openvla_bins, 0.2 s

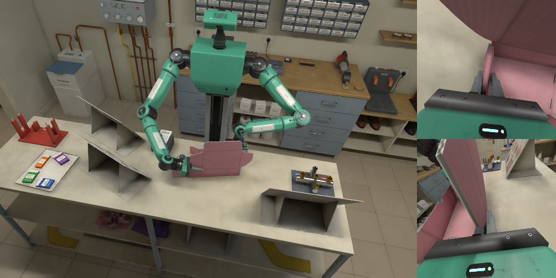R -43 174 1585, 92 21 32, 8 71 -70, 3. L 174 142 1674, -2 95 31, -99 1 -11, 19. Base. Camera 1308, 4 -72 -70

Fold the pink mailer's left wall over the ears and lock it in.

128 128 128 128 128 128 1 128 128 128 128 128 129 22 128 128 128
